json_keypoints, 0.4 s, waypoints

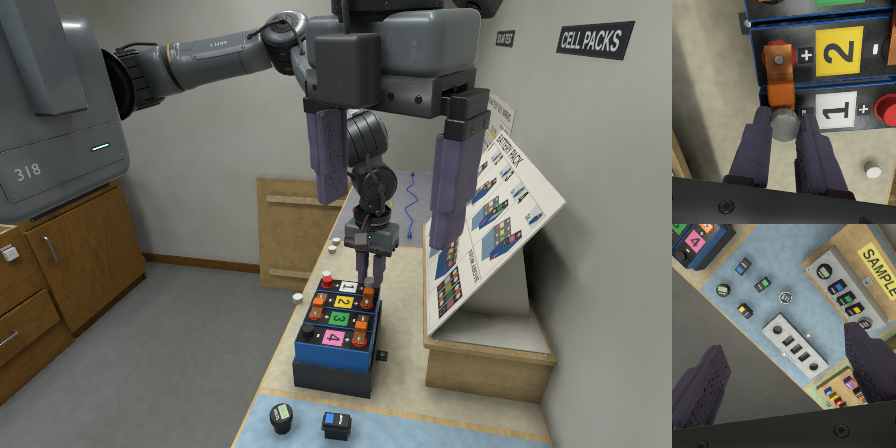R 603 -217 453, 2 6 -100, 85 -53 -1, 94. L 559 142 130, 0 0 -100, -96 27 0, 23. Base. Camera 621 -468 563, -19 87 -45, 98 20 -2
{"right": {"points": [601.0, -224.5, 572.8, 554.8, -187.5, 453.8, 651.8, -247.5, 452.2]}, "left": {"points": [558.5, 141.7, 250.0, 537.9, 147.4, 129.9, 579.3, 135.8, 130.0]}, "base": [0.0, 0.0, 0.000]}

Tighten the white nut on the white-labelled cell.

{"right": {"points": [601.3, -224.4, 572.7, 555.1, -187.4, 453.7, 652.1, -247.3, 452.1]}, "left": {"points": [560.4, 141.6, 250.0, 549.3, 153.1, 130.0, 571.0, 130.3, 129.9]}, "base": [0.1, 0.2, 0.000]}
